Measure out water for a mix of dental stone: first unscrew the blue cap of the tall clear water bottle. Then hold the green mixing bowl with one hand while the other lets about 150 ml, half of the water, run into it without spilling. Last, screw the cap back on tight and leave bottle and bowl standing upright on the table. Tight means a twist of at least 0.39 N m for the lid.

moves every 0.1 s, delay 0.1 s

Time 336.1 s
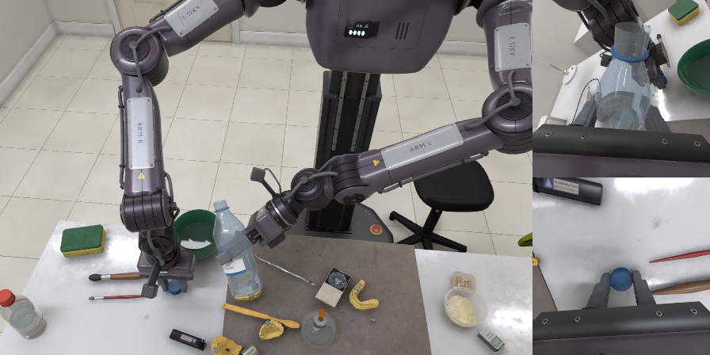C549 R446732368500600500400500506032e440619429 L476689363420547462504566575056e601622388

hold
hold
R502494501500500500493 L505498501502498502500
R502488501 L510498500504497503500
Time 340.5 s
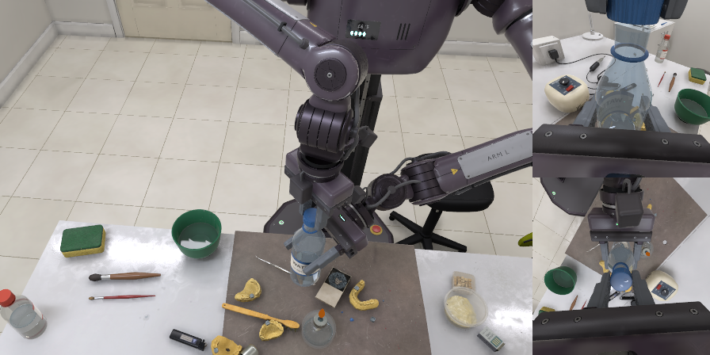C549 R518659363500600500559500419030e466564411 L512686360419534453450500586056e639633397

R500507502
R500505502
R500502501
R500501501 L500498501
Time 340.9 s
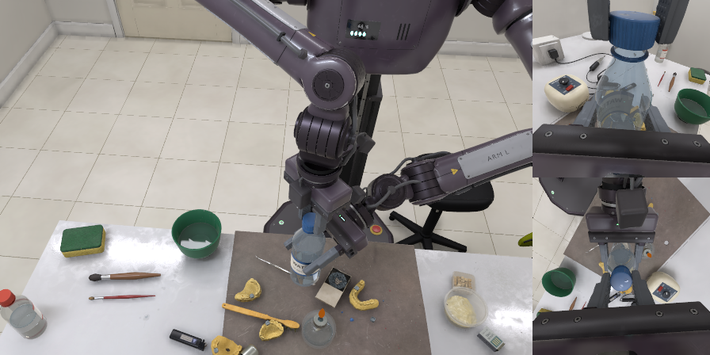C549 R518662363500600500559500419030e466565410 L512687360419534453450500586056e639633397

hold
hold
R501501502500508500500
R501501502500517500500
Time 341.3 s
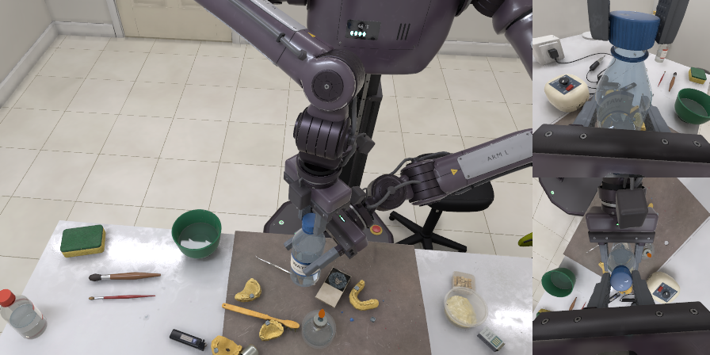C549 R518662363500600500559500419030e466566410 L512687360419535453450500586056e639633397

R500501502500526500500
R500501502500535500500
R500501501500544500500
R500501501500551500500
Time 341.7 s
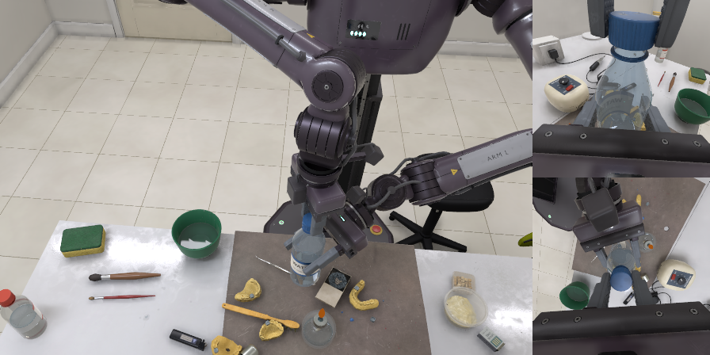C549 R518662363500600500525500403030e465568410 L512687360419534453450500586056e639633397

R500501502500555500500e503502497
R501502502500556500500
R501501502500555500500e503500498
R500502502500555500500e503500498
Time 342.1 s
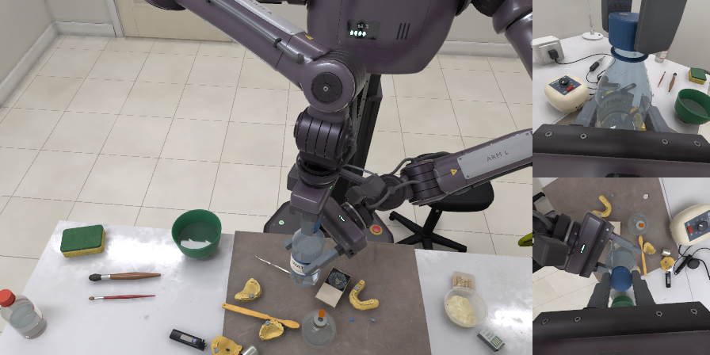C549 R518662363500600500448500415030e464570409 L512686360419534453450500586056e639633397

R500501502500555500500e502502498
R500501502500555500500e503501498
R501501502500556500500
R501501502500555500500e503501498
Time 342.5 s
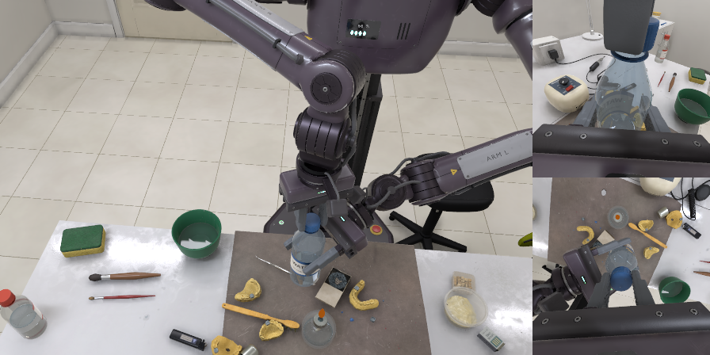C549 R518662363500600500402500480030e464570409 L512687360419534453450500586056e639633397

R501502502500555500500
R501501502500555500500e503500498
R501501502500555500500e504499498
R501501502500555500500e502502498
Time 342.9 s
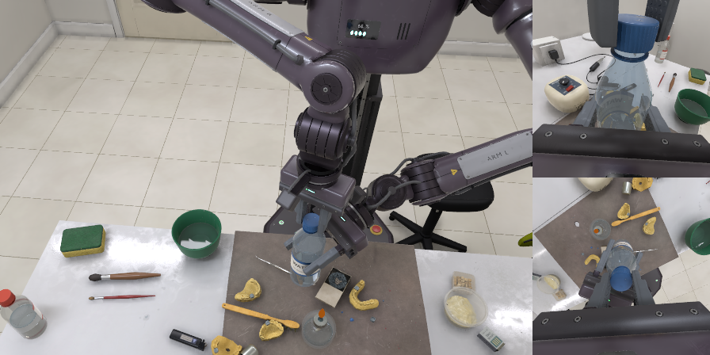C549 R518663363500600499414500551030e464570409 L512686360419534453450500586056e639633397

R501501502500556500500e503501498
R501501502500555500500
R501500502500555500500e503500498
R501501502500555500500e503500498
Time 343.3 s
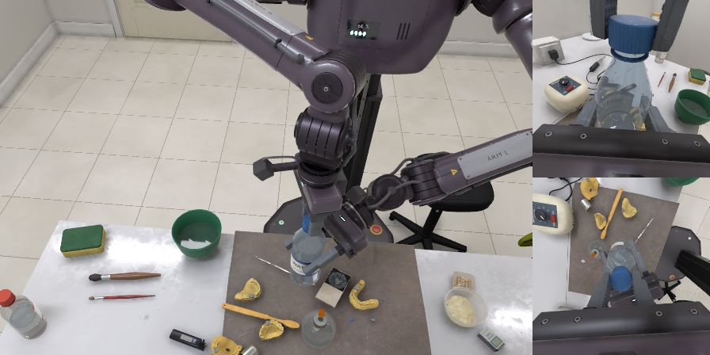C549 R518662363500600499489501599030e464570409 L512686360419534453450500586056e639633397

R501500502500555500500e503500498
R501501502500554499500e503501498
R501500501500545499500
R501500501500534500500
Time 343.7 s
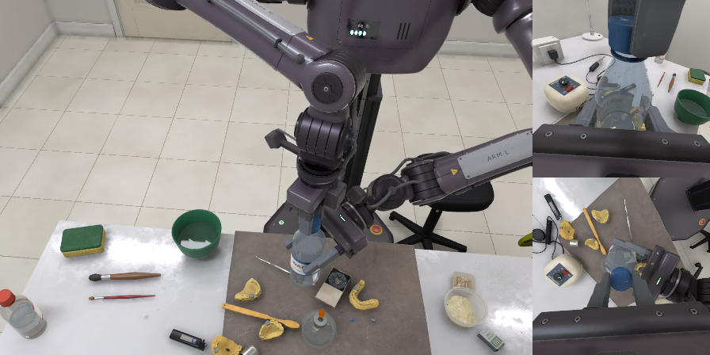C549 R518663363500600499558501582030e464569409 L512686360419534453450500587056e639633397

R501500501500520500500
hold
hold
L501500500500497499532
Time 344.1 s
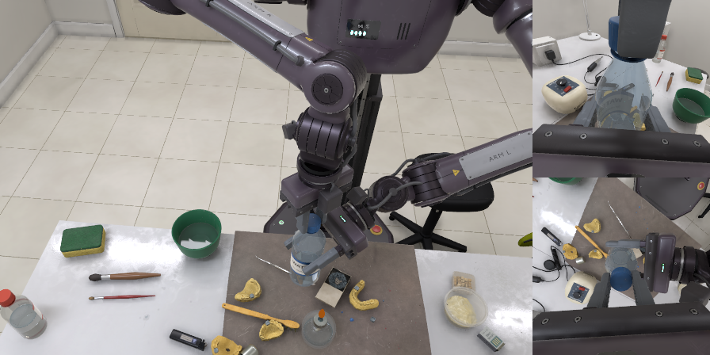C549 R518663363500600500585501553030e464571409 L512686360417534455452500588056e639632397

hold
hold
R500499501500502500500
L500500502
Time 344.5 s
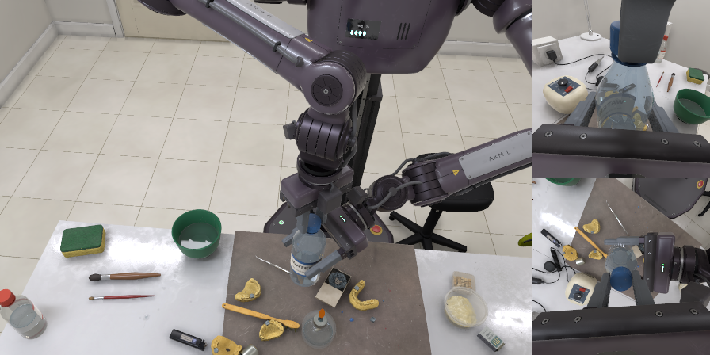C549 R518663363500600500586500551030e464571408 L512686359418534454451500587078e639632397

hold
L501499502
L505498503
L509497506
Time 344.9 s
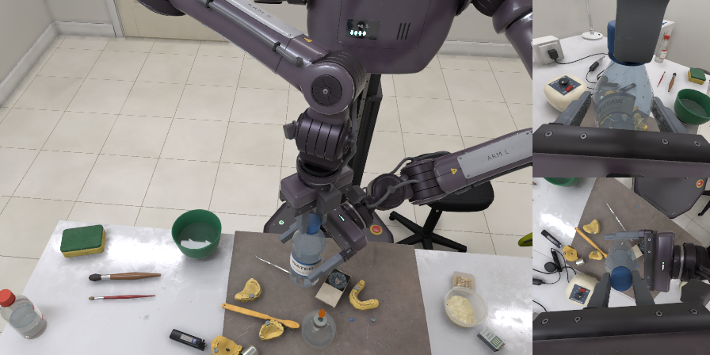C549 R518663363500600500586500551030e464571409 L512686360419534453450500586088e639633397

R500499501 L516494509
R497499500500501500500 L522491513
R487500499500505500500 L526488516
R476500497500508500500 L527488517
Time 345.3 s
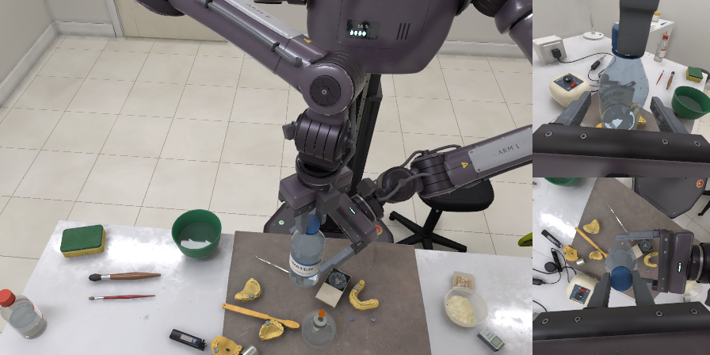C549 R518663363500600500586500551030e463572409 L518684363419535453450500586088e645631399

R464501494500510500500e485501510 L525489516
R457502492500512500500 L522490514
R454502492500513500500 L516492511
R454503492500514500500 L510495507
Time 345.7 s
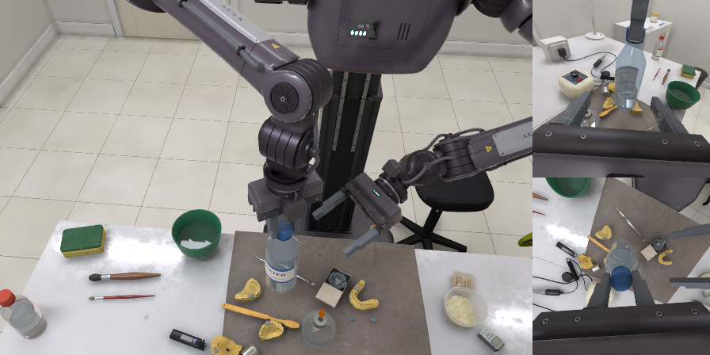C549 R503664360500600500593500537030e456573413 L530679370419535453450500586088e657626405

R455504492499514500500 L504498504
R454504492499514501500e489504509 L501499502
R454504492500513501500e492505506
R456504491500513500500e494506504
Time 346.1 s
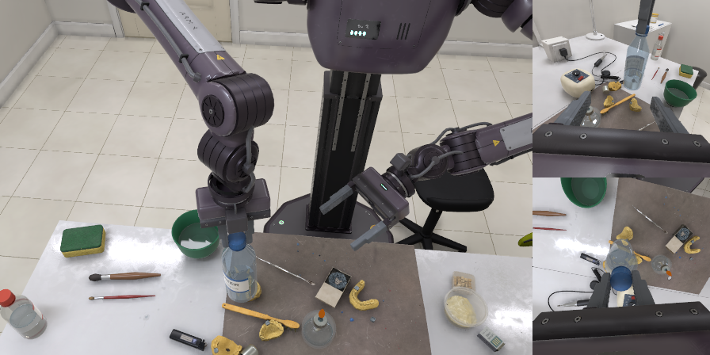C549 R483666356500600500599500517030e448575419 L532678372419535453450500586088e659625407

R456506492500514500500e495506503
R456507492500514501500e497508500
R456508492500514501500e499508498
R456508492499513500500e501507496
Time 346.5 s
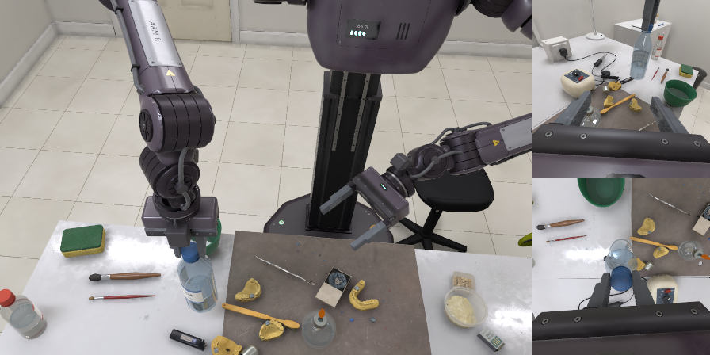C549 R463669352500600500600500496030e445578421 L532678371419535453450500586088e659625407

R457510492499513500500
R459512492500514501500
R461516493500513501500
R465520494499513501500
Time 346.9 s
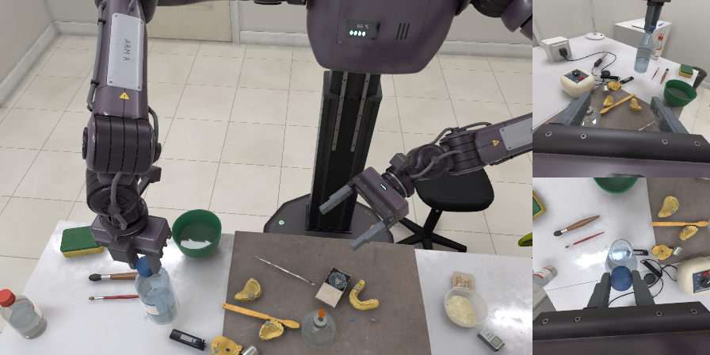C549 R443674348500600500597500475030e446582420 L532678372419535453450500586088e659625407

R474522496499511500500
R484520497500508500500
R493515500
R500510501
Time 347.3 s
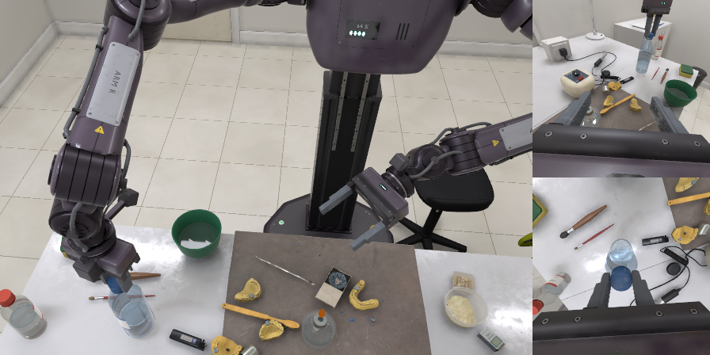C549 R430684346500600500591500459030e448590415 L532678371419535453450500586088e659625407

R502506502
R502502502499501500500
R501500502
R501499502500500500500
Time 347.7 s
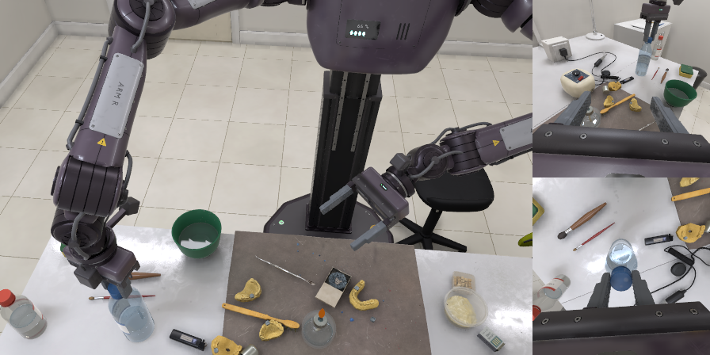C549 R430688345500600500591500458030e449593414 L532678372419535453450500586088e659625407

hold
hold
hold
L501499501
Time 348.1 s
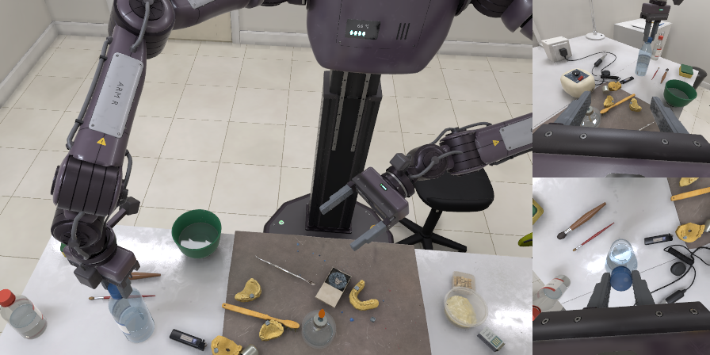C549 R430688345500600500591500458030e449593414 L532678372419535453450500586088e659625407

L502499501
hold
hold
hold
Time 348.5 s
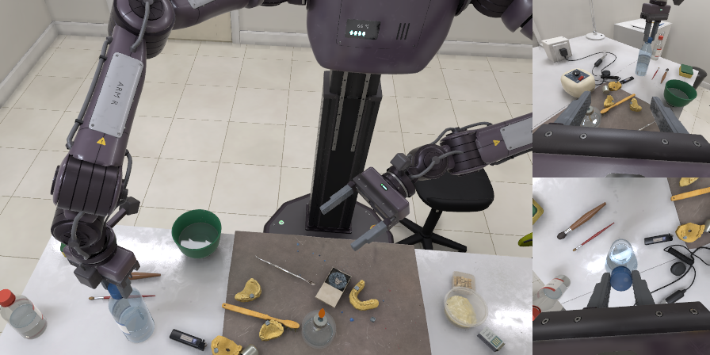C549 R430688345500600500591500458030e449593414 L532678371419535453450500586088e660625407

R501500502500500500525
hold
hold
hold
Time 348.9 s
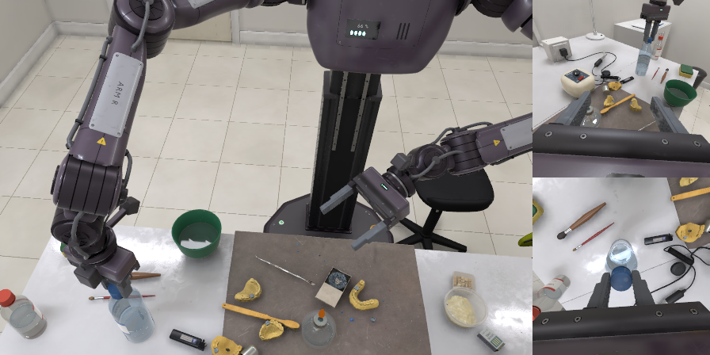C549 R430688345500600500591500458035e449593414 L532678372419535453450500586088e660625407

hold
hold
R502496502
R502493502
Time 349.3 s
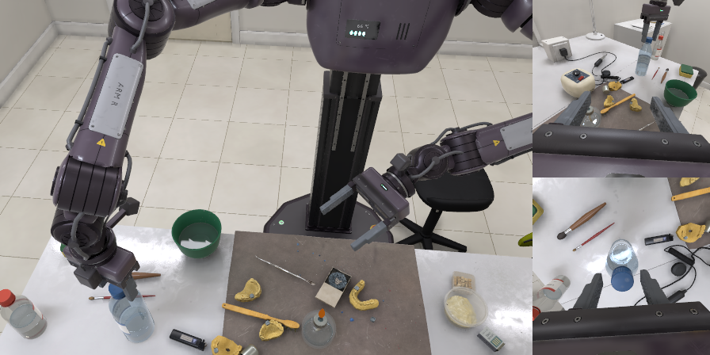C549 R430689345500600500591500458055e449593414 L532678371419535453450500586088e660625407

R502488502500500501500
R502483504499500501500
R503479506495500503500
R503479507491500505500
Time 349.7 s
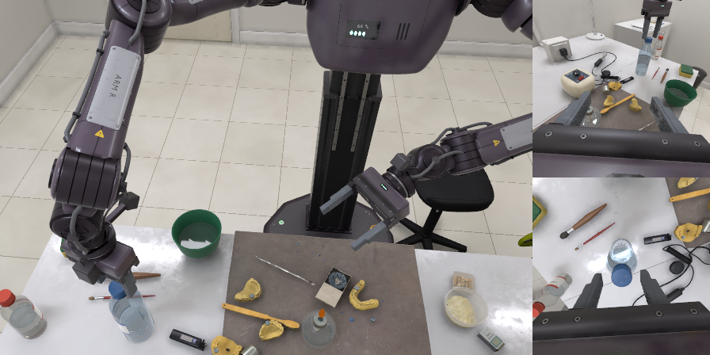C549 R430684346500600499591500458055e447590416 L532678371419535453450500586088e660625407

R504479508488500507500 L501499502
R506480510486500508500
R507483511485500509500
R508485512485500509500
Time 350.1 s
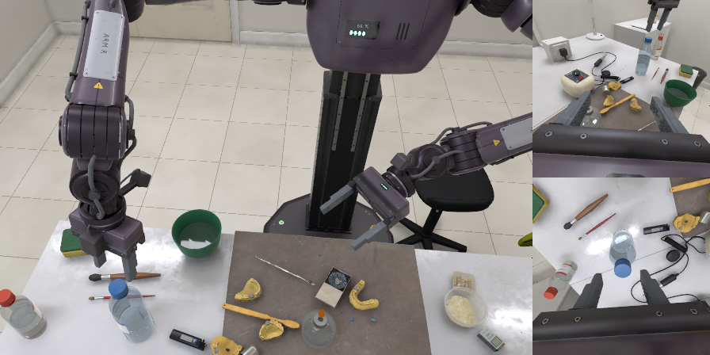C549 R432675349490598482591502458055e435586433 L532678372419535453450500586088e660625407

R508488511487500507500
R506492508491500505500
R504496505495500503500
R502498502498500501500
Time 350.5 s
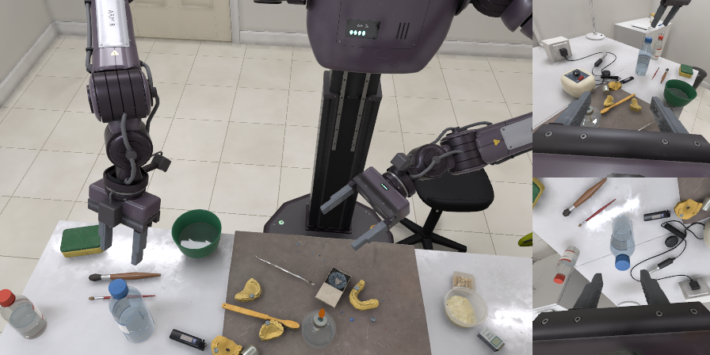C549 R434671353480592465590504457055e429588447 L532678372419535453450500586088e660625407

hold
R501499501
hold
hold
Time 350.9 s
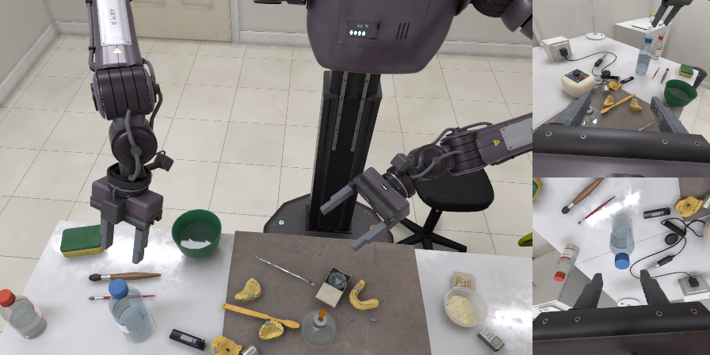C549 R435670353478590462590504457055e429588448 L532678371419535453450500586088e660625407

hold
R501498502
hold
hold
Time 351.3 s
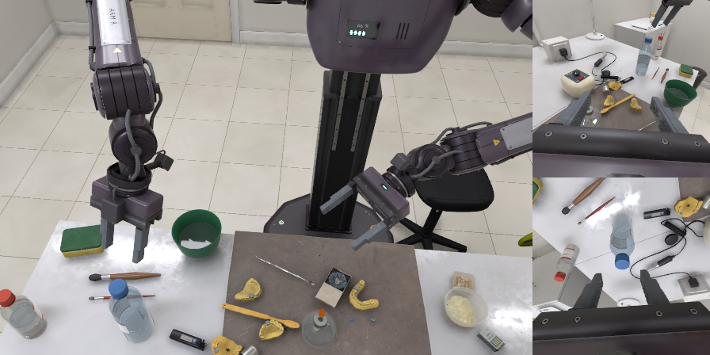C549 R435670354478590463590504457055e428588448 L532678372419535453450500586088e660625407

hold
hold
hold
hold
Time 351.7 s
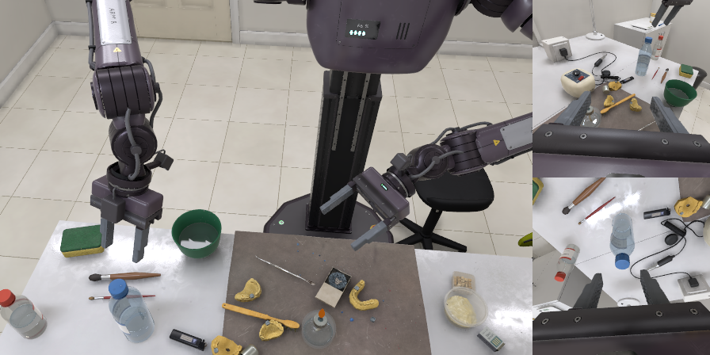C549 R435670354478590463590504457055e428588449 L532678372419535453450500586088e660625407

hold
hold
hold
hold
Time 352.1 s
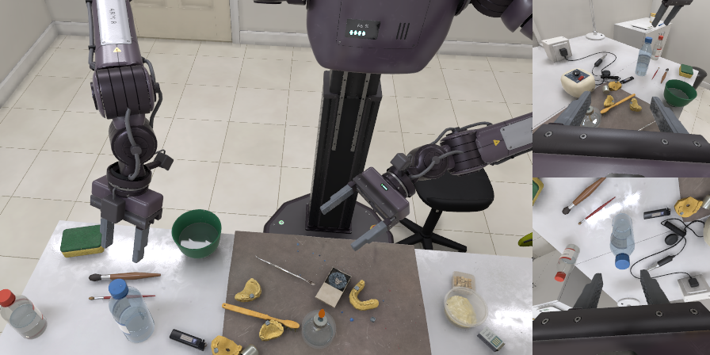C549 R435670354478590463590504457055e428588449 L532678372419535453450500586088e660625407

hold
hold
hold
hold
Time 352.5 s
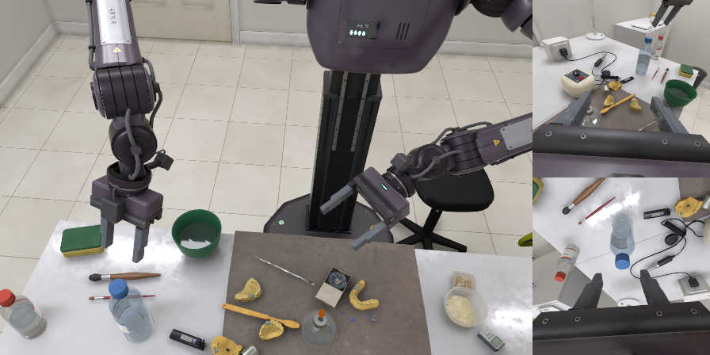C549 R435670354478590463590504457055e428588449 L532678372419535453450500586088e660625407

hold
hold
hold
hold
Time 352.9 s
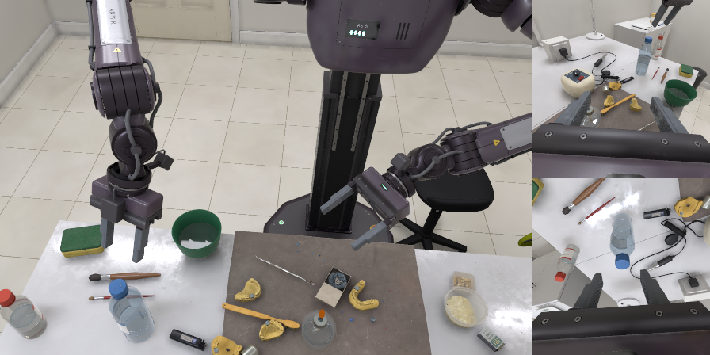C549 R435670354478590463590504457055e428588449 L532678371419535453450500586088e660625407

done
